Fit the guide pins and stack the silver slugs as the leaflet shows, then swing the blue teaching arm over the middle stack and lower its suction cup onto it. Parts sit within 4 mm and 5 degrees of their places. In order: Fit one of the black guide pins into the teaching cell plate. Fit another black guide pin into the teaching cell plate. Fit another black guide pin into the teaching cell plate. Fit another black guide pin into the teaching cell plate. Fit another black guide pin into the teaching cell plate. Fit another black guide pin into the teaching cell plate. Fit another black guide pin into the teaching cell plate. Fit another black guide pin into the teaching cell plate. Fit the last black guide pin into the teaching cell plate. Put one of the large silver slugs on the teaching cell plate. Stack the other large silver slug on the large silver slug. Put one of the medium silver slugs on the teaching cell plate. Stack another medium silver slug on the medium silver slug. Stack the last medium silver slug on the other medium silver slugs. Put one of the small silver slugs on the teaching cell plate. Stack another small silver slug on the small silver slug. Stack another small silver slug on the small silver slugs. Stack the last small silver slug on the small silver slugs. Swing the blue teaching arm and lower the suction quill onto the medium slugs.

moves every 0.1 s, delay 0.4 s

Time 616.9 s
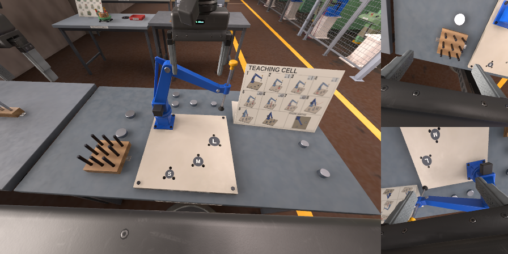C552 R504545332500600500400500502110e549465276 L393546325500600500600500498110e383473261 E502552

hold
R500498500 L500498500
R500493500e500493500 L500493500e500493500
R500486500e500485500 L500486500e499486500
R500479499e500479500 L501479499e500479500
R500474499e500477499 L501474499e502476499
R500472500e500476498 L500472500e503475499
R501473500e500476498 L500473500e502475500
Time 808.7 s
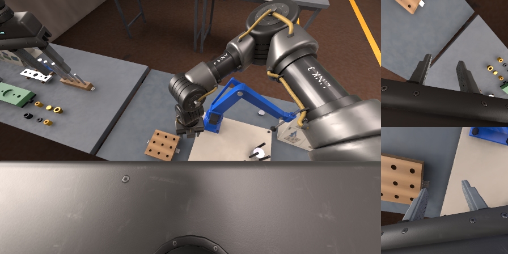C564 R499638305500600500599500513063e546542332 L402564325500600500401500483048e367490274 E500564

hold
hold
R501499502
R499498512
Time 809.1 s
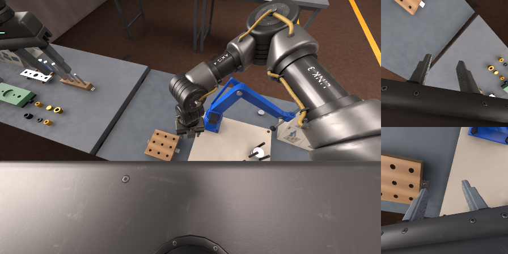C564 R499638305500600500599500513063e546542332 L402564325500600500401500484048e367490275 E500564

R497496525
R497494540
R499492551500499500500
R502492557
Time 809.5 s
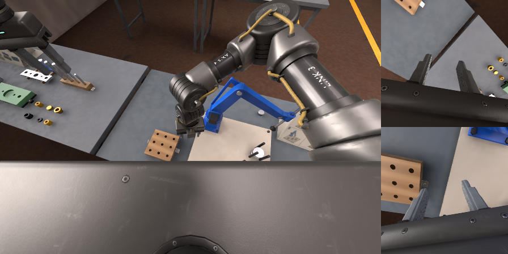C564 R499638306500600500599500513063e546542332 L402564325500600500401500484048e367490275 E500564

R506492558
R512494556
R518496555500501500500e514491501
R527498551500502500500
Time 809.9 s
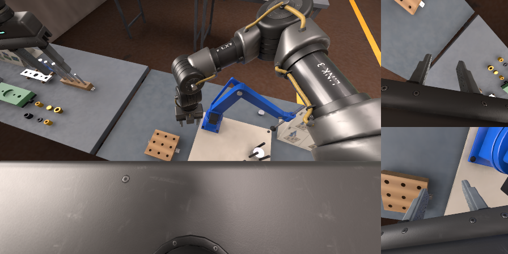C564 R498636323500600500599500514063e550540333 L402564325500600500401500484048e367490275 E500564

R535500546501503500500
R544504537501503500500
R550507529501503500500
R554509521500503500500
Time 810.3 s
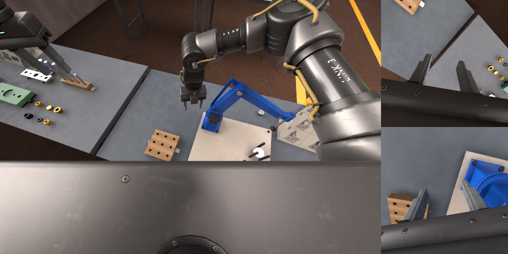C564 R503634346500600499599500513063e555537333 L402564325500600500401500484048e367490275 E500564

R556510513500504500500
R557511507501504500500
R558511503501504500500
R558512500500504500500e546502490
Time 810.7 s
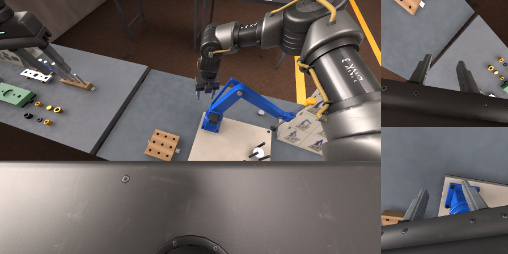C564 R521635360500600500600500509063e566537334 L402564325500600500401500484048e367490275 E500564

R558512497500504500500e544502488
R557512496500504500500e543504486
R558512494500504500500e543503484
R558513493500503500500
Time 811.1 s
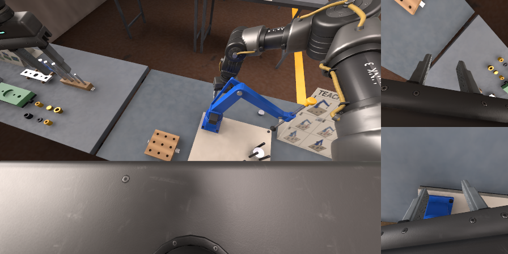C564 R544640363500600500600500504063e584539332 L402564325500600500401500484048e367490275 E500564

R558512493500503500500
R556513492500503500500e539513479
R557513492500504500500e538514478
R557512493500504500500
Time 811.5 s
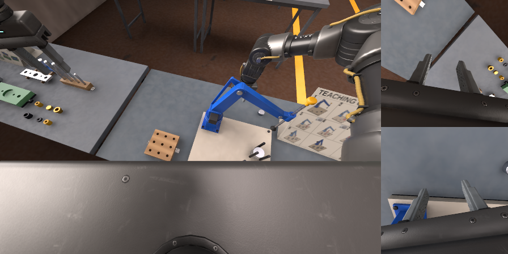C564 R568645361500600500600500498063e602540327 L402564325500600500401500484048e367490275 E500564

R553511493500503500500
R542508495e521509484
R530507496500501499500e515511486
R516504498
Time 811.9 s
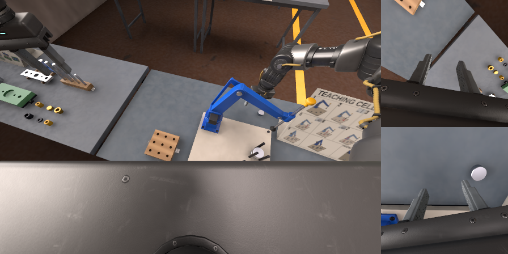C564 R591650359500600500600500494063e617545318 L402565325500600500401500484048e367490275 E500564

R506501500
hold
hold
hold
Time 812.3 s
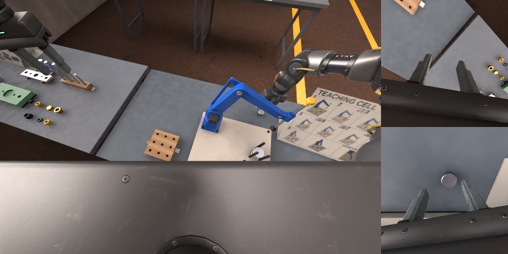C564 R607653357500600500600500491063e626548312 L402564325500600500401500484048e367490275 E500564

R501508499
R502516499
R502524499
R501525500
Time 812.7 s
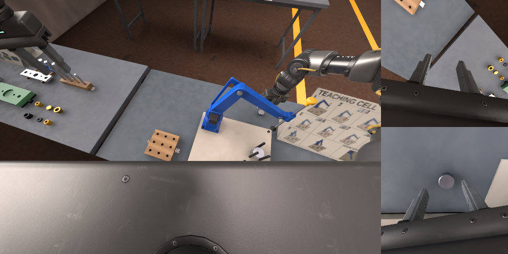C564 R607653357500600500600500491063e627548311 L402564325500600500401500484048e367490275 E500564

R501522499
R501517499
R500509500
hold
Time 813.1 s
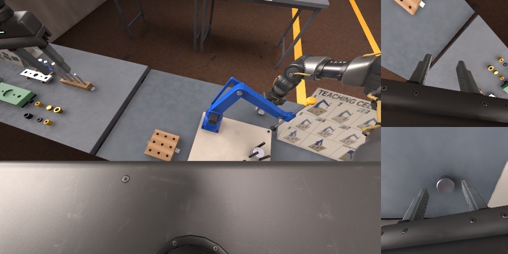C564 R608660357500600499600500491063e626552312 L402564325500600500401500484048e367490275 E500564

hold
R500500500500500500460
R500500500500501500460
R500500500500501500460
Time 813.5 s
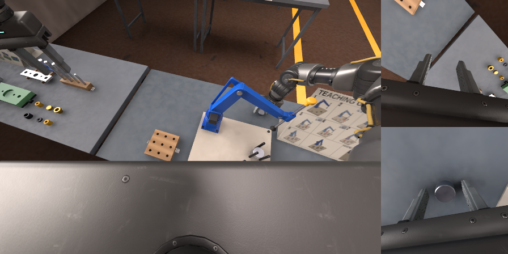C564 R608666356500600500600500491063e624557312 L402564325500600500401500484048e367490275 E500564

R500500500500500500460
R500500500500500500460
R500500500500500500490
R500500500500500500490
R500500500500500500490
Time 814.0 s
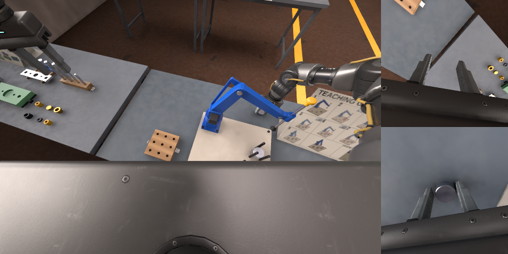C564 R608666357500600500600500490036e624557312 L402564325500600500401500484048e367490275 E500564

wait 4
R500490500
R499480500
R490477501
R479480501
R465482502500501500500
R453482504e483488513
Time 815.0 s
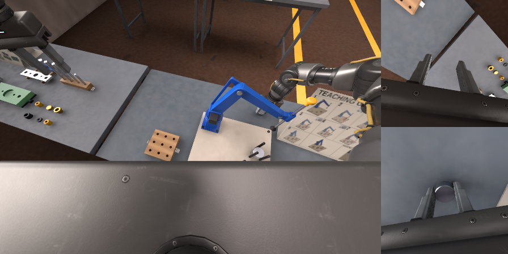C564 R608665356500600500600500491034e625556312 L402564325500600500401500484048e367490275 E500564

R447482505500501500500
R446482504
R446481504500501500500
R446481504500502501500
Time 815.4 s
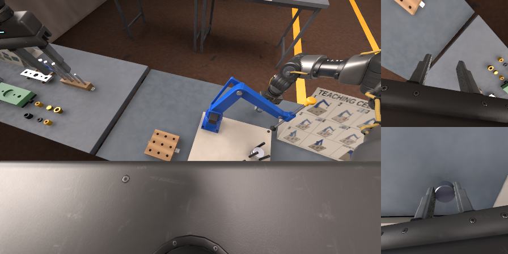C564 R600657357500600500599500490034e624552313 L402564325500600500401500484048e367490275 E500564

R447481504
R446481504499502500500
R446480504e461489518 Le500500500
R446479504500502500500e461488516
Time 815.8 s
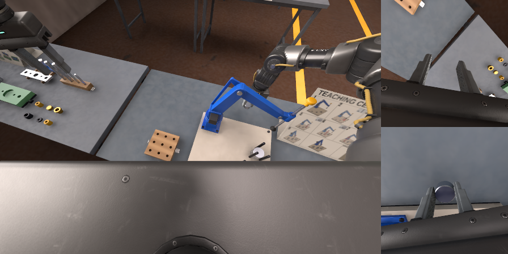C564 R579650359500600500599500489034e614548321 L402564325500600500401500484048e367490275 E500564

R447478502500502500500e462487514
R449477500500502500500
R448475497500502500500e461481509
R450475493500503500500e461477506
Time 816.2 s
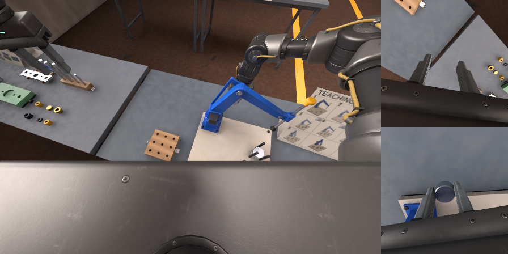C564 R557642360500600500599500486034e600545328 L402564325500600500401500484048e367490275 E500564

R451475487500503500500e463479504
R452475481500503500500e464479502
R455477476500503500500e466478500
R459479474500503501500e470479498
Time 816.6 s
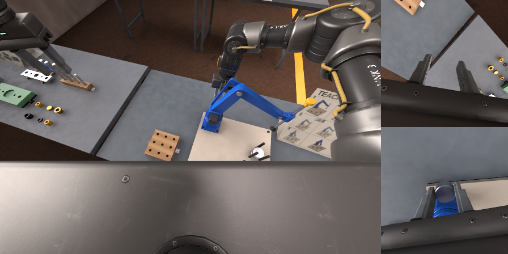C564 R536633360500600500599500483034e584539332 L402565325500600500401500484048e367490275 E500564

R468484477500502501500e477487498
R479489482499502500500
R490494491
hold
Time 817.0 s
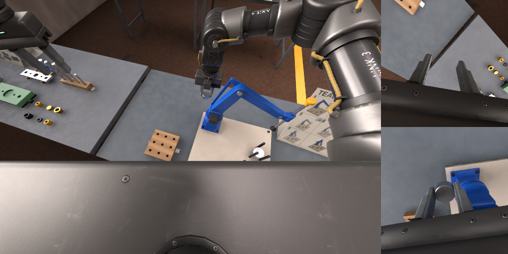C564 R516623353500600500598500478034e569530333 L402564325500600500401500484048e367490275 E500564

R500500500
hold
hold
B497500500
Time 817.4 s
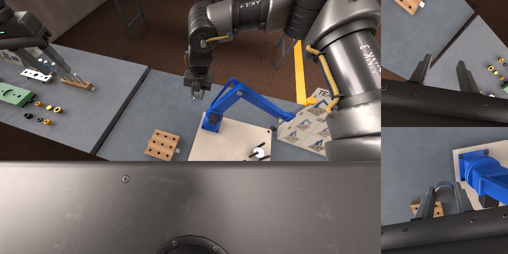C564 R507618346500600500597500476034e562526332 L402564325500600500401500484048e367490275 E500564

R500500500 B487500500
B474500501
B461500500
B451500500
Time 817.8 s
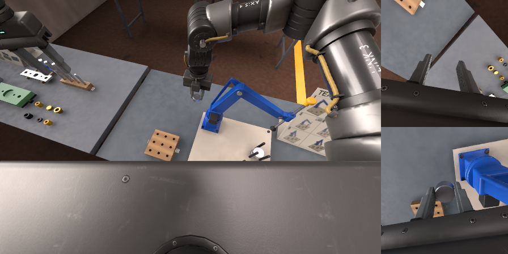C564 R506618346500600500597500476034e561526332 L402564325500600500401500484048e367490275 E500564

B443500501
B440500501
B441500501
B444500502
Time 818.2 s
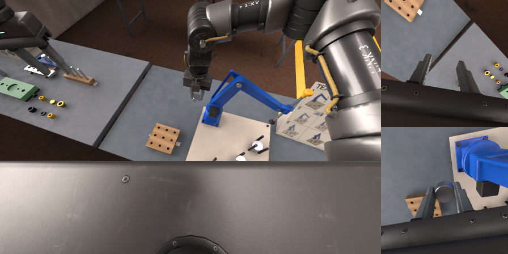C564 R506618346500600499597500476034e562526334 L402565325500600499401500484048e367490276 E500564

B451500502
B461500502
B473500501
B487500501
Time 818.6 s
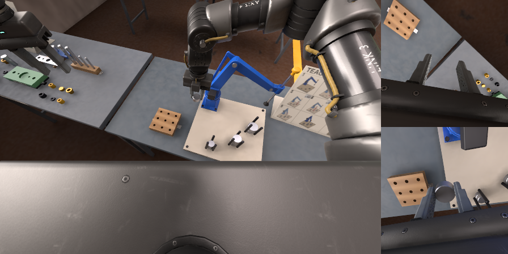C564 R506618346500600500597500476034e561526336 L402564325500600500401500484048e367490278 E500564

hold
hold
hold
hold
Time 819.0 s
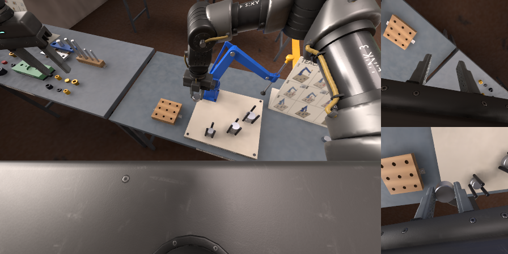C564 R506617347500600500597500476034e561526335 L402564326500600500401500484048e367490277 E500564

hold
hold
hold
hold
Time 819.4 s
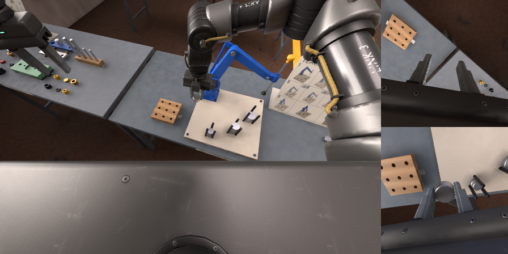C564 R506618346500600499597500476034e562526331 L402564325500600500401500484048e367490274 E500564

R507507492
R514513480500501500500
R522521468500502500500
R528526461500504500500
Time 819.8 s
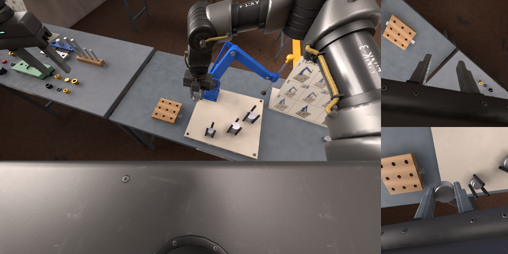C564 R506618346500600500597500476034e561526332 L402564325500600500401500484048e367490275 E500564

R531527457499504500500
R531524458499504500500
R526518466500503500500
R519513474
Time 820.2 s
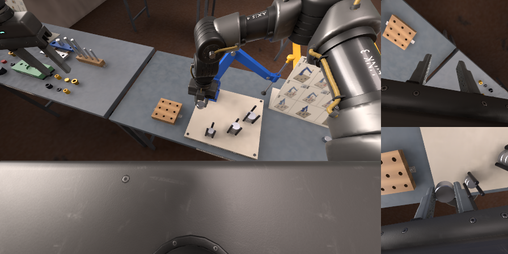C564 R513624337500600500597500474034e567530333 L402564325500600500401500484048e367490275 E500564

R510506486
hold
hold
hold
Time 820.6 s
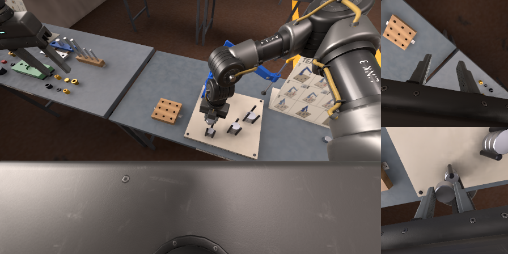C564 R524633322500600500595500469034e577538333 L402564325500600500401500484048e367490275 E500564

hold
R501507498e500502501
R502513497
R502516498
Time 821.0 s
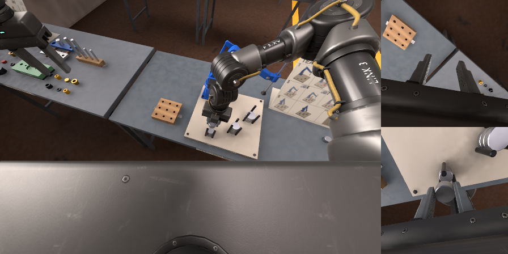C564 R526634320500600500595500469034e579540333 L402564325500600500401500484048e367490275 E500564

R501517500
R500522500
R500527499
R500524499
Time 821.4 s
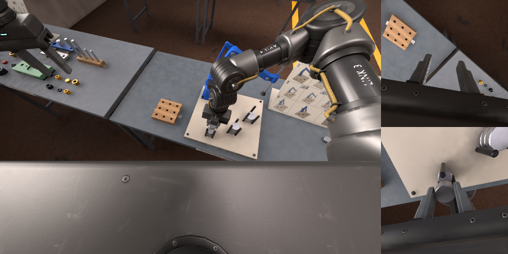C564 R526639319500600500595500469034e579542333 L402565325500600500401500484048e367490275 E500564

R501517500
R500509500
hold
hold
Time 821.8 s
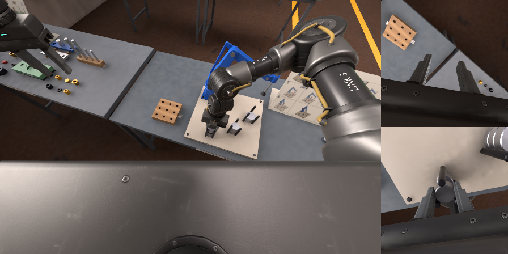C564 R526648319500600500595500469034e578549333 L402565325500600500401500484048e367490275 E500564

hold
R500501500
R500501500500501500514
hold
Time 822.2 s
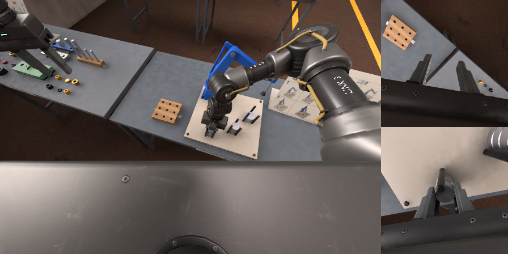C564 R526651319500600500595500469034e578553333 L402565325500600500401500484048e366490275 E500564

hold
hold
hold
hold
R500487500
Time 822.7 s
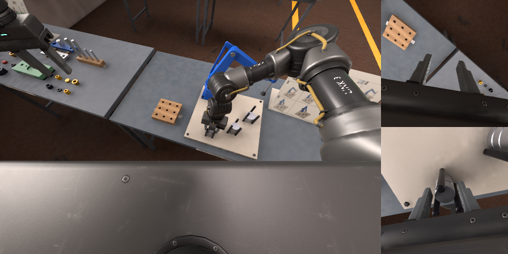C564 R527651319500600500595500468048e578553333 L402565325500600500401500484048e367490275 E500564

R500474500500500500514
R503468500
R509472499
R524480500e525481495
R541489500e541487490
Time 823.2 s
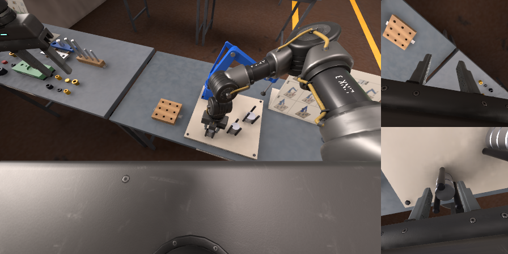C564 R526648319500600500595500468048e578552333 L402565325500600500401500484048e366490275 E500564

R554496500e556493484
R560499499e562496478
R561500499e563497473
R560501498e562499468
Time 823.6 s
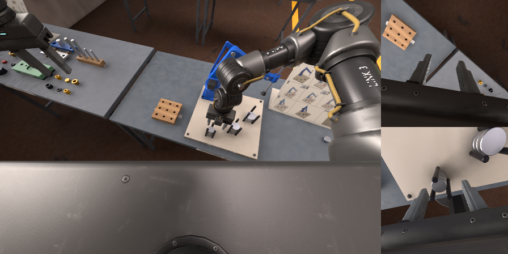C564 R533637319500600500595500468062e584542333 L402565325500600500401500484048e367490275 E500564

R560502499e560500463
R561504498e556500459
R561503498
R561504498
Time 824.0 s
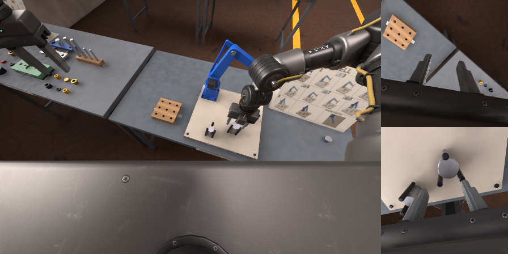C564 R556636319500600500595500468062e607540324 L402564325500600500401500484048e367490275 E500564

R560505497
R560505496
R560505496
R560506496
